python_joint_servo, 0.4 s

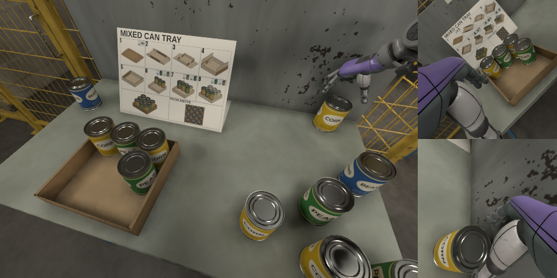R joints 115 74 -102 61 110 -54 -53, 515 -565 990, -2 -25 -97, 87 48 -14, 96, tips 15 -10 124, 24 104 125, 6 105 125, -10 40 66. L joints 145 103 -93 105 -66 91 144, 333 441 1158, 0 0 -100, -71 70 0, 96, tips 15 10 124, 24 -104 125, 6 -105 126, -10 -40 66. Torso joints 466. Base. Head -14 50. Camera 144 -19 1350, 62 -16 -77, -24 -97 0
right.servo_j([2.002, 1.297, -1.785, 1.072, 1.917, -0.950, -0.919])
right.gripper.move(0.096)
right.move_thumb(0.015, -0.010, 0.124)
right.move_index(0.024, 0.104, 0.125)
right.move_middle(0.006, 0.105, 0.125)
right.move_ring(-0.010, 0.040, 0.066)
left.servo_j([2.527, 1.798, -1.630, 1.824, -1.146, 1.584, 2.509])
left.gripper.move(0.096)
left.move_thumb(0.015, 0.010, 0.124)
left.move_index(0.024, -0.104, 0.125)
left.move_middle(0.006, -0.105, 0.126)
left.move_ring(-0.010, -0.040, 0.066)
torso.move(0.466)
base.move(0.000, 0.000, 0.000)
head.move(-0.245, 0.873)

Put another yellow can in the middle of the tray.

right.servo_j([1.921, 1.288, -1.781, 1.067, 1.949, -0.875, -0.941])
right.move_thumb(0.015, -0.011, 0.123)
left.move_index(0.023, -0.104, 0.125)
left.move_ring(-0.010, -0.040, 0.065)
head.move(-0.244, 0.873)
